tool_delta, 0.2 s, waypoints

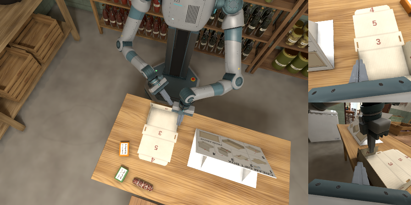R 135 1242 575, 59 53 -60, -71 0 -70, 0. L 184 1259 439, -8 95 -30, -96 0 27, 1. Base. Camera 1305, 2 91 42, 100 -2 0

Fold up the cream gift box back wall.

R468531449500500500501 L500501500500500500501 B500500500
